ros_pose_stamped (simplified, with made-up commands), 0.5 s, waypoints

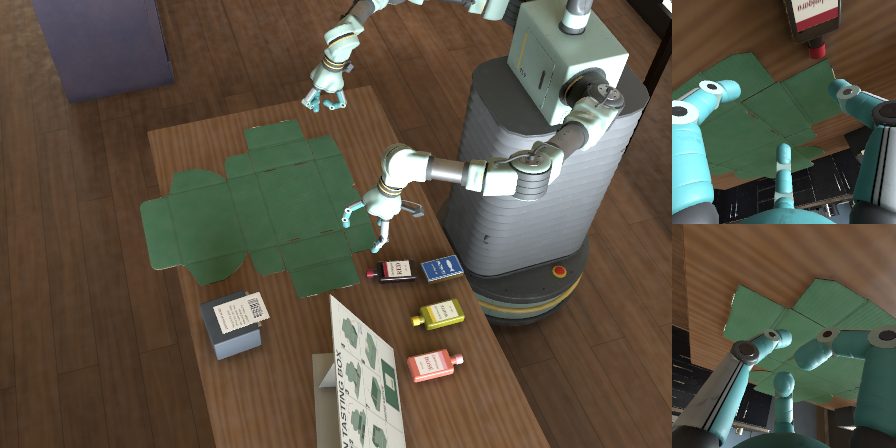R 665 -176 105, 30 0 -95, 0 100 0, 9, tips 0 0 146, 16 10 108, -16 9 108. L 669 282 110, 30 0 -96, 1 100 0, 93, tips 0 55 147, 47 -28 146, -47 -27 147. Base. Camera 1092 1307 1586, -19 -58 -80, -95 30 1
right_pose: {position: {x: 0.6650, y: -0.1761, z: 0.1052}, orientation: {x: 0.000, y: 0.988, z: 0.000, w: 0.153}}
right_gripper: {position: 0.0093}
right_thumb: {thumb_x: 0.0000, thumb_y: 0.0001, thumb_z: 0.1463}
right_index: {index_x: 0.0161, index_y: 0.0099, index_z: 0.1084}
right_middle: {middle_x: -0.0165, middle_y: 0.0094, middle_z: 0.1080}
left_pose: {position: {x: 0.6694, y: 0.2818, z: 0.1100}, orientation: {x: 0.003, y: 0.989, z: 0.001, w: 0.149}}
left_gripper: {position: 0.0927}
left_thumb: {thumb_x: 0.0000, thumb_y: 0.0546, thumb_z: 0.1469}
left_index: {index_x: 0.0466, index_y: -0.0276, index_z: 0.1464}
left_middle: {middle_x: -0.0466, middle_y: -0.0275, middle_z: 0.1468}
base: {forward: 0.0000, left: 0.0000, turn_left: 0.000}

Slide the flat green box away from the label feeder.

right_pose: {position: {x: 0.6651, y: -0.1762, z: 0.1050}, orientation: {x: 0.000, y: 0.988, z: 0.000, w: 0.153}}
right_gripper: {position: 0.0091}
right_thumb: {thumb_x: 0.0000, thumb_y: -0.0006, thumb_z: 0.1471}
right_index: {index_x: 0.0162, index_y: 0.0100, index_z: 0.1083}
right_middle: {middle_x: -0.0166, middle_y: 0.0094, middle_z: 0.1079}
left_pose: {position: {x: 0.6697, y: 0.2814, z: 0.1093}, orientation: {x: 0.003, y: 0.989, z: 0.001, w: 0.149}}
left_gripper: {position: 0.0271}
left_thumb: {thumb_x: 0.0000, thumb_y: -0.0240, thumb_z: 0.1368}
left_index: {index_x: 0.0169, index_y: -0.0145, index_z: 0.1553}
left_middle: {middle_x: -0.0180, middle_y: -0.0094, middle_z: 0.1558}
base: {forward: 0.0000, left: -0.0002, turn_left: 0.000}
